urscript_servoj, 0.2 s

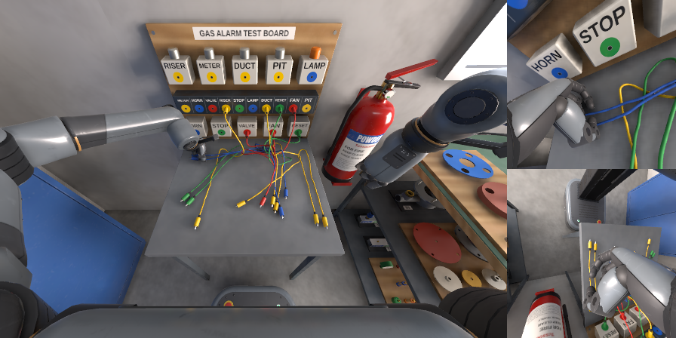R joints 102 120 -97 130 -72 72 70, 406 -308 955, 63 -29 -72, -44 63 -64, 7, tips 17 30 107, 25 62 109, 6 44 75, -13 40 67. L joints 76 65 -87 88 -119 52 -105, 637 211 760, -1 -9 -100, -95 -32 4, 7, tips 17 -30 107, 25 -63 109, 6 -44 75, -13 -40 67. Torso joints 530. Base. Head 0 50. Camera 127 0 1280, 65 0 -76, 0 -100 0
servoj([1.7878, 2.0947, -1.6926, 2.2718, -1.2627, 1.2486, 1.2224]) # right
rq_move(238) # right
set_thumb([0.017, 0.030, 0.107]) # right
set_index([0.025, 0.062, 0.109]) # right
set_middle([0.006, 0.044, 0.075]) # right
set_ring([-0.013, 0.040, 0.067]) # right
servoj([1.3259, 1.1294, -1.5204, 1.5355, -2.0856, 0.9145, -1.8379]) # left
rq_move(237) # left
set_thumb([0.017, -0.030, 0.107]) # left
set_index([0.025, -0.063, 0.109]) # left
set_middle([0.006, -0.044, 0.075]) # left
set_ring([-0.013, -0.040, 0.067]) # left
set_torso([0.530])
set_base([0.000, 0.000, 0.0000])
set_head([-0.0013, 0.8685])

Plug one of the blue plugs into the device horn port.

servoj([1.7874, 2.0913, -1.6929, 2.2692, -1.2626, 1.2484, 1.2230]) # right
rq_move(239) # right
set_index([0.025, 0.063, 0.108]) # right
set_middle([0.006, 0.044, 0.074]) # right
set_ring([-0.013, 0.040, 0.066]) # right
servoj([1.3224, 1.1234, -1.5222, 1.5296, -2.0897, 0.9120, -1.8353]) # left
rq_move(236) # left
set_thumb([0.017, -0.029, 0.107]) # left
set_index([0.026, -0.063, 0.109]) # left
set_ring([-0.013, -0.040, 0.066]) # left
set_base([0.000, 0.000, -0.0001])
